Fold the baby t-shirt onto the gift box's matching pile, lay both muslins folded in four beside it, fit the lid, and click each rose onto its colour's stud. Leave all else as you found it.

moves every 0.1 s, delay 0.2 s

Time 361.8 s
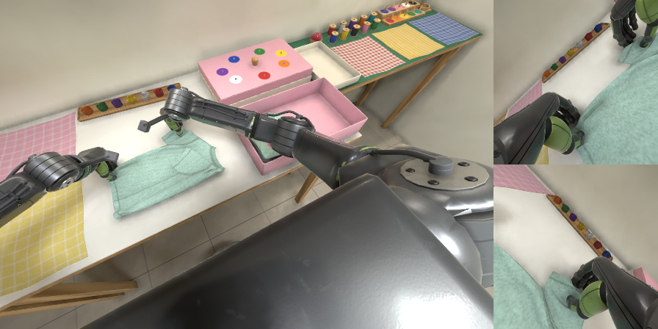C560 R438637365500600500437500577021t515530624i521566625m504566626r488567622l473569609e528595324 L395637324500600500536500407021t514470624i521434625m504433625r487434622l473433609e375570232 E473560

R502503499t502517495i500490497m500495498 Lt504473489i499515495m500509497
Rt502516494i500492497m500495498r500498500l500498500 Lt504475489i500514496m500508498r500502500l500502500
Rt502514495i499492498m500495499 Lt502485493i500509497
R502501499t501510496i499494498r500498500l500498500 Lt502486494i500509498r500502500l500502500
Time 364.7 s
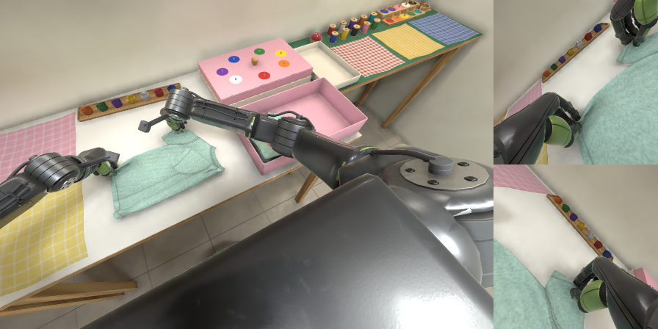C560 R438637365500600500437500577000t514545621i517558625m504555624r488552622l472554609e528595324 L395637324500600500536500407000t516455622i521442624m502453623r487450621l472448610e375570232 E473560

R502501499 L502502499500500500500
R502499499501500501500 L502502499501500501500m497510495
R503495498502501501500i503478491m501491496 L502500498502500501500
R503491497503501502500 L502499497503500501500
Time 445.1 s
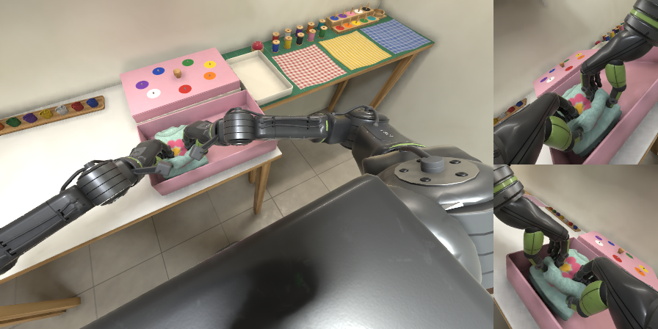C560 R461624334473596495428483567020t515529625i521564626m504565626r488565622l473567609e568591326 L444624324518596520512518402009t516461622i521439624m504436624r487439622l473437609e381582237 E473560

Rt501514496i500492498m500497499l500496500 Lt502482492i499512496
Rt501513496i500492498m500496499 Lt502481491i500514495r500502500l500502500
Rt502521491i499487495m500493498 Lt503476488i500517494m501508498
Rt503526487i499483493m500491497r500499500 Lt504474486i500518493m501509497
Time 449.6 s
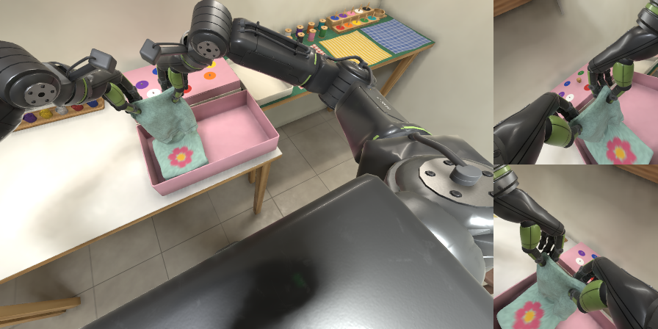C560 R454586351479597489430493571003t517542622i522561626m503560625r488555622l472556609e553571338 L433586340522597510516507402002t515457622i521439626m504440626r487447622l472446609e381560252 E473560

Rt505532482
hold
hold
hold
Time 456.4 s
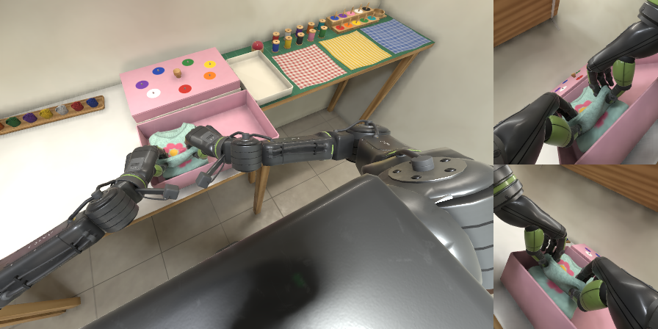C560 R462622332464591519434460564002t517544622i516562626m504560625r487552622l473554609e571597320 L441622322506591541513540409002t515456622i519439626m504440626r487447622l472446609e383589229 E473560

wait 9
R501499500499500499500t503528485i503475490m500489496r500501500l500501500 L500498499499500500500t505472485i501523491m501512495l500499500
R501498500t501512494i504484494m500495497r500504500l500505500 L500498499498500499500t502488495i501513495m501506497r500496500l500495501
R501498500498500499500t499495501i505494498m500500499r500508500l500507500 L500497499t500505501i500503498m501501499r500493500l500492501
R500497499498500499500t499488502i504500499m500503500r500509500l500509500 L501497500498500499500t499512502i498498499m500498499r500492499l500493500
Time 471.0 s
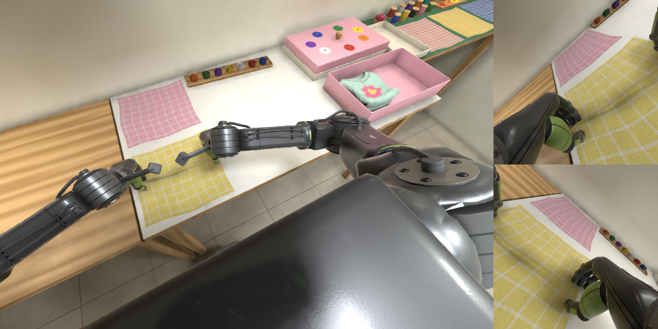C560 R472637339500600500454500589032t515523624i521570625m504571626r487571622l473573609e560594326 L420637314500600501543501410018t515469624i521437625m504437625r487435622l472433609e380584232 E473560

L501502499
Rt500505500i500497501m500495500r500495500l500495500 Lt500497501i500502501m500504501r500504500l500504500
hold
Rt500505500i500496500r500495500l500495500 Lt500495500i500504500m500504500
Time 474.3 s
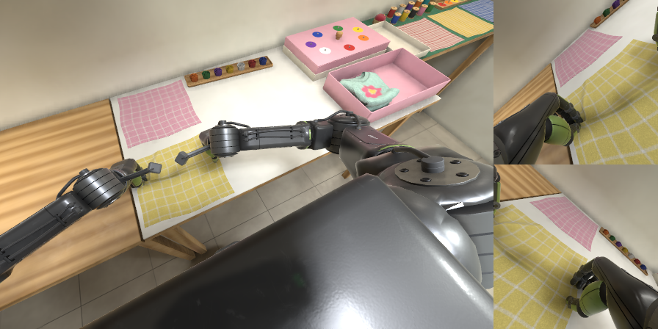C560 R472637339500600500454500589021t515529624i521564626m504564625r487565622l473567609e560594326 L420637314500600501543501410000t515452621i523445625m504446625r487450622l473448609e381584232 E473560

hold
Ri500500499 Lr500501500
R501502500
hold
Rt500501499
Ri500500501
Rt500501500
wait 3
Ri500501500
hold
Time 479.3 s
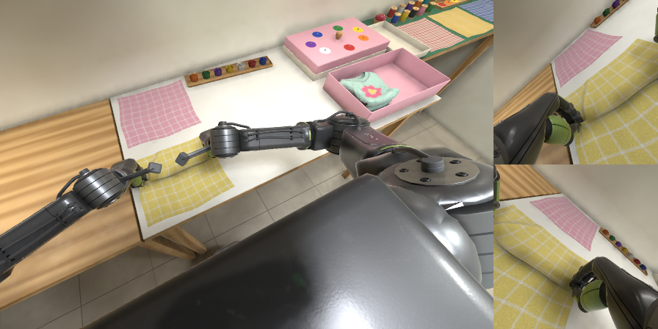C560 R472637340500600501454499589000t515550618i521558624m504557624r487556622l472558609e560595326 L420637314500600501543501410000t515452621i523445625m505447625r487451622l473448609e380584233 E473560

Rt504521488m500491496l500498500
R501502499i499480491
Rt506521488r500499500
Ri500479491m501490496r500499500l500499500
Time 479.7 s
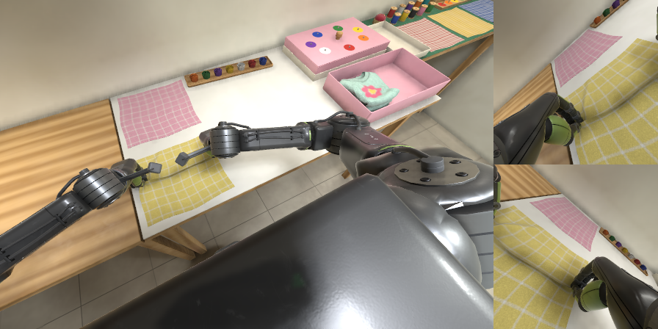C560 R472637339500600501454499589000t514551618i518557625m503556624r487553622l472555609e560595326 L420637314500600501543501410000t515452621i523445625m505447625r487451622l473448609e381584233 E473560

Rt504521488i495482492l500498500
Rm501489495r500499500
R501502500t505521487i497483492r500498500
Rt505522487m502488495l500499500
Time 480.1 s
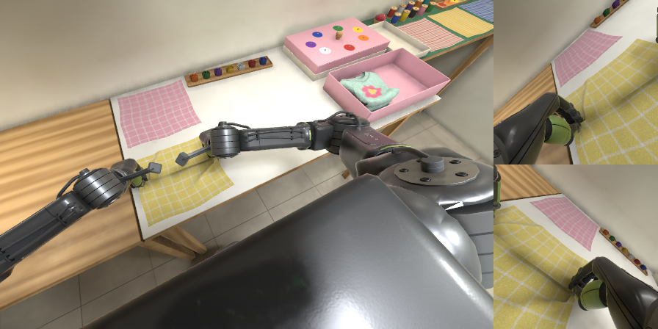C560 R472637339500600501454499589000t515552618i523553624m503556625r487552622l472554609e560595326 L420637314500600501543501410000t515452621i523445625m505447625r487451622l473448609e381584233 E473560

Rl500499500
Rt504513492i496492496m501492497r500499500l500498500
hold
Rr500499500
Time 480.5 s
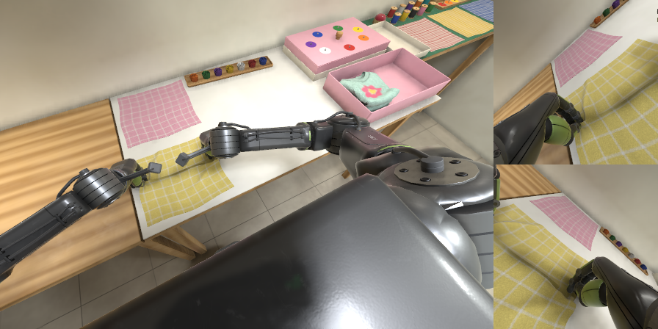C560 R472638339500600500454500589000t516562614i524545621m505550622r487550622l472552609e560595325 L420637314500600501543500410000t515452621i523445625m505447625r487451622l473448609e381584232 E473560

R500499499t503512492
R500497500i495492496 L500500499500500500500
R500495501m500494497 L500498500
Rm500494497
R500498499r500499500
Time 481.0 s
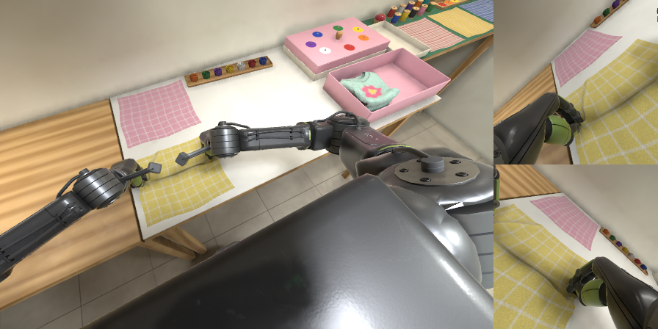C560 R472637339500600500454500589000t516562615i524544621m505550623r487549622l472551609e560595325 L420637314500600500543500410000t515452621i523445625m505447625r487451622l473448609e381584232 E473560

R501499499 Lt505472483
R501497498t503506496i496495498m501498499r500501500l500501500 L501497499t504477487i497517492m500508495r500499500l500499500
R500495498t501492504i497503501m500503501r500505500l500504500 L502495499t502492497i497509497m499502498r500495500l500496500
R499495498t499473510i498513503m500511503r501506499l500512500 L502495499t500511503i497496500m499494500r500490500l500493500
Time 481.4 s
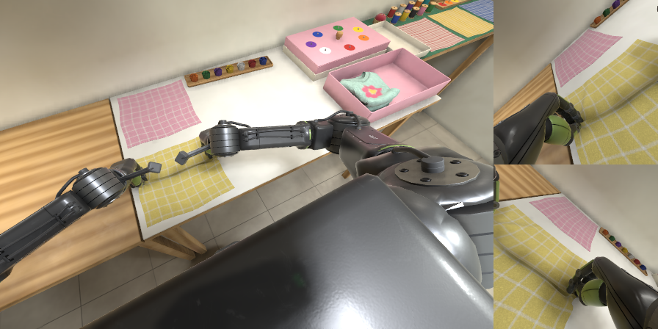C560 R472637340500600500454500589000t516563614i524544621m504547622r487548622l472551609e560594325 L420637314500600500543500410000t515452621i523445625m505447625r487451622l473448609e381584232 E473560

R500496497t500474511i499511503m500508503r500507500l500506500 L502496499t500512504i498498501m500496501r500493500
R500497497t501467510i501519503m500516503r500516500l500511500 L501496499t502527503i499485499m500484501r500485500l500487500
Rt499453510i500528503m499528503r500526500l500521500 L501497499t501532501i499479500m500480501r500476500l500477500
R500498499t499452511i500532504m499533504r500521500l500522501 Lt500525500i499476500m500477500r500478500l500479500
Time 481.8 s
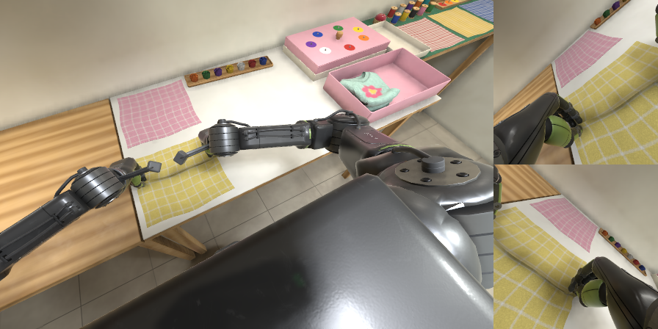C560 R472635339500600500454500589000t514561614i522549622m504550622r488556621l472560609e560594326 L421635314500600500543500410004t515462624i521442626m504442625r487442622l473441609e381583232 E473560

Rt500458510i500529504m500525502r500512500l500514500 L501499499t500513500i500486500r500486500l501486499
Rt501483501i499512500m501509500r500507500l500508499 Ll500493499
Ll500496500
Rt501496500i499502500
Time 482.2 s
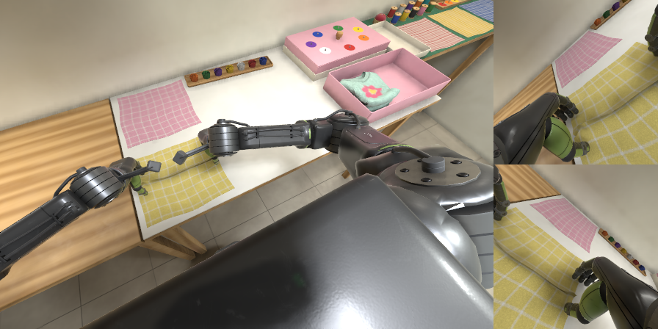C560 R472635339500600500454500589051t514516625i522580626m503582625r487580622l472582610e559594326 L421635314500600501543500410057t515490625i521417625m504418625r487418622l473418609e380583232 E473560

Ll500499500
hold
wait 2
R502499497501500501500t501501500r500498500l500497500 L501499497t500499500i500501500r500502500l500502500
R503499495t501509500i500496500m500498500r500495500l500495500 L502499495501500501500t500491499i500505500m500502500r500504500l500505500
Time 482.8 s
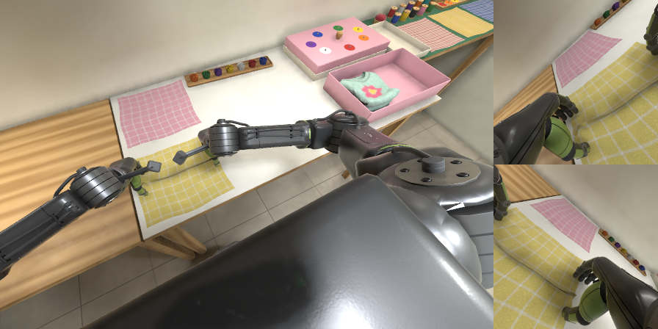C560 R472635339500600500454500589058t515510625i521584626m504583625r488584622l472586609e559594326 L421635314500600500543500410058t515490625i521417625m504417625r487417622l472414609e380583232 E473560

R503499494502500501500t500505500m500496500 L503499494502500502500t500495500m500505500
R503499495502500501500t500504500i500495500m500495500r500495500l500496500 L503499495502500501500t500496500i500503500m500502500r500505500l500504500
R503499495502500502500i500499500m500498500 L502499496502500501500t501484498i500509499m500506499
R502499497502500502500t500511498i500495499m500498499r500496500l500496500 L501499497502500501500t500496500i500504500m500505500r500504500l500504500
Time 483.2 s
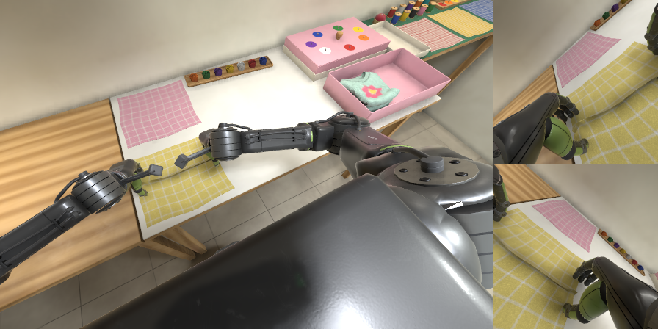C560 R473635337499600502454497589049t515516625i521580626m504580625r488579622l472581609e560595325 L422635312499600502543503410049t515485624i521421625m504420625r487421622l472419609e380584231 E473560

R501500498502500501500t500503500i500495500m500495500 L501499498502500501500
R501500498t500509498i500494499r500497500l500497500 L501500498502500501500t500496500i500503500m500501500r500502500l500503500
R501502498501500500500t500498500i500498500 L501502499t500487497i500507499m500502499
R501503499t500508499i500496500r500499500 L501503499t500498500i500501500m500501500
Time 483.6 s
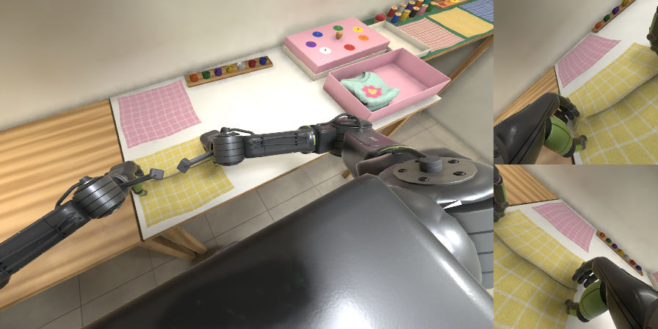C560 R473635336497600505454494589039t515522624i521575625m504576625r488575622l472577609e562595324 L422635312497600505543506410038t515479624i521426625m504425625r487425622l472423609e380584230 E473560

Rt500496501i500500501 Lt499507501i500497501m500501501
Ri500501500
hold
Lt500502500
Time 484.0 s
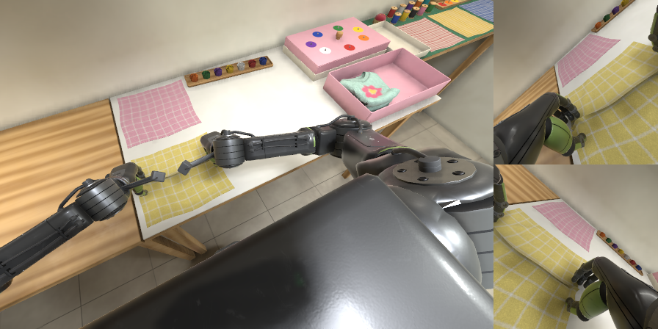C560 R473636336497600506454494589034t515524624i521572626m504574625r488574622l472576609e562596324 L422636311497600506543507410034t515476624i521428625m504426625r487426622l472424609e381585230 E473560

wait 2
R500500499 L501500500
R500502499 L500502500
R501503500 L500503499
R501503500 L500502499
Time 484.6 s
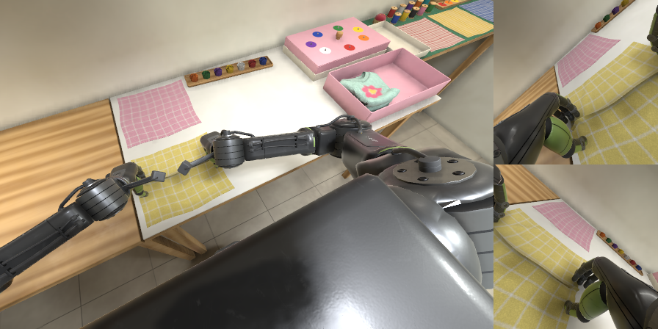C560 R473636336497600506454493589038t515520624i521573625m504574625r488574622l472576609e562596324 L422636312497600506543507410038t515479624i521427626m504426626r487426622l472424609e381585230 E473560

L501503499
hold
R501503500
Lt501501501
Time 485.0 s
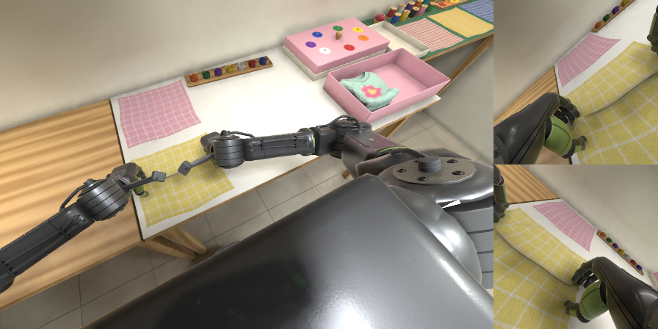C560 R473637336497600506454494589038t515520624i521573625m504574625r488574622l472576609e562596324 L422637312497600506543507410037t514479624i521427626m504426626r487426622l472424609e381585230 E473560

Rt500504500i500496500m500495500r500495500l500495500 Lt501496501i500506500m500506500r500506500l500505500
hold
Rt500504500i500496500m500495500r500495500l500495500 Lt501495500i500506500m500506500r500506499l500505500
Rt500504500i500496500m500495500r500495500l500495500 Lt501493500i500506500m500506500r500506499l500505500
Ri500496500m500495500r500495500l500495500 L499503500i500506500m500506500r500506500l500505500
Rt500504500i500496500m500495500r500495500l500495500 L499502500t501493499i500507499m500506499l500505500
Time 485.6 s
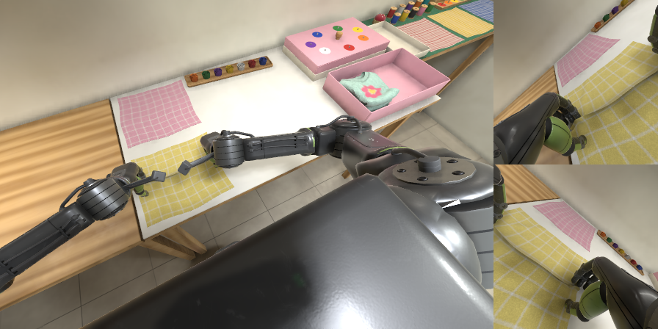C560 R473637336497600505454494589032t515523624i521570625m504569625r488569622l472571609e562596324 L422637312497600506543506410031t514478625i521432626m504432626r487431622l472429609e381585230 E473560

Rt500504500i500496500m500495500r500495500l500495500 Lt501492499i500507499m500506499r500505500l500505500
Ri500496500m500495500r500495500l500495500 Li500506500m500505500r500505500l500505500
Rt500504500i500496500m500495500r500495500l500495500 L500502499t500495500i500504500m500504500r500505500l500505500
Rt500504500i500496500m500495500r500495500l500495500 Lt500495500i500505500m500505500r500505500l500505500
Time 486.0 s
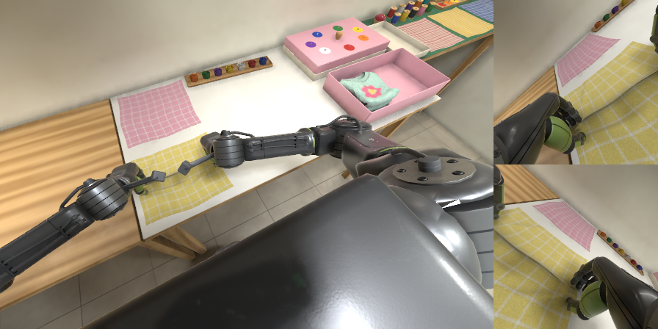C560 R473637336497600505454494589022t515527624i521564625m504562625r488562622l472564609e562596324 L422637312497600506543506410016t515471624i521441625m504440625r487438622l472436609e381585230 E473560

Rt500504500i500496500m500494500r500495500l500495500 L500503500t500495500i500505500m500505500r500505500l501505500
R501503500t500504500i500496500m500494499r500494500l500495500 Lt500494500i500505500m500505500r500505500l501505500
Rt500504500i500495500m500494499r500494500l501494500 Lt500493500i500506499m500505500r500506500l500505500
Rt500504500i500495500m500495500r500494500l501494500 Lt501492500i500505499m500505500r500506500l500505500
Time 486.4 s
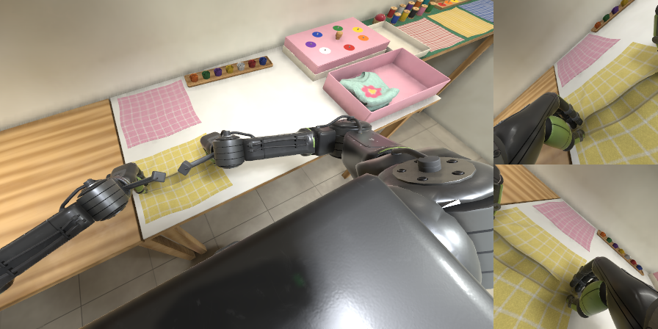C560 R473637336497600506454494589011t515531624i521559625m504556626r488556622l472558609e562596324 L422637312497600506543507410006t515467625i521447626m504446625r487445622l472442609e381585230 E473560

R500503500t500504500i500495500m500496500r500495500l500495500 L499503499t501491499m500505500r500505500l500505500
Rt500504500i500495500m500496500 L499503499t501489498i500503499l500504500
Rt500504500i500495499 Lt500491499i500501500m500502499
R501504500t500505500i500494499 Lt501487496i499505498m500503498
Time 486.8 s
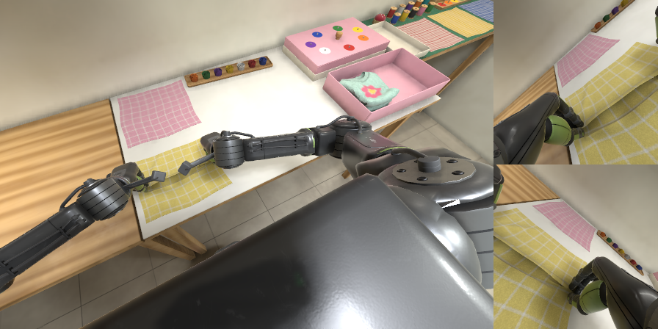C560 R473637336497600506454493589000t515536624i521553625m504549625r487549622l472551609e561597324 L422637312497600506543507410000t515464626i521451625m504451626r487452622l472449609e381585230 E473560

Rt500504499i500497499 Lt501481493i499510496m500505497
R501503500t501511496i500493498m500496498 Lt502477491i499512496m501507497
Rt502518493i499490496m501494497 Lm501506497
Rt502519493i499489496m501493497
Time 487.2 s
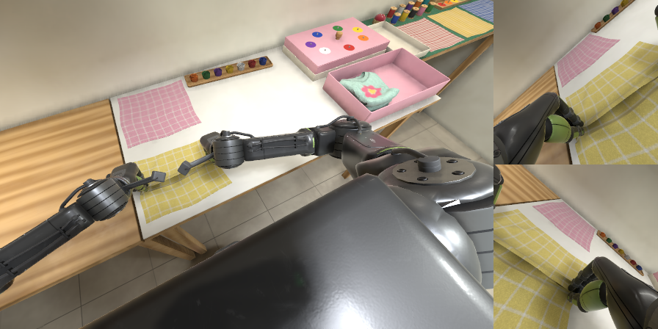C560 R472637336497600506454493589000t515537625i521551626m504549626r488547622l472549609e561596324 L422637312497600506543507410000t515462626i521451625m504452626r487453622l472451609e380585230 E473560

R502503499m501494497
hold
hold
hold
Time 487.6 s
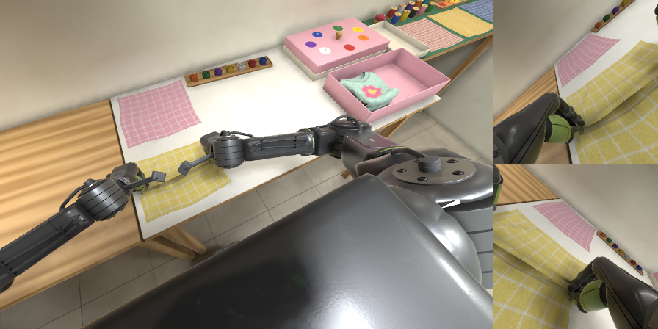C560 R473637336497600506454493589000t516538624i522549625m504547626r488547622l472549609e562596324 L422637312497600506543507410000t515460625i523451625m504452626r487453622l472451609e381585230 E473560

R501501499500500500500 L500500500
R500498500 L499497501
R500494501 L499493501501500501500
R500489502501500501500 L499489501
R500487502 L500487501
R499487502 L499487502501501500500
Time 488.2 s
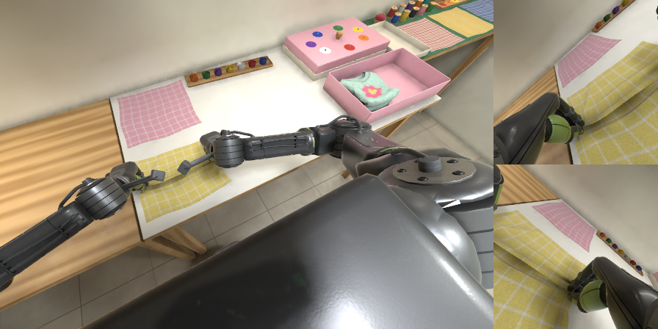C560 R473636336497600506454493589000t516538624i522549625m505547626r488547622l472549609e562596324 L422636312497600506543507410000t515460625i523450625m504452626r487453622l472451609e381585230 E473560

R498488502501501500500 L499488502
R499488502 L499488502501500501500
R499488502501500500500 L499488502
R499488502501500501500 L500488502501500500500
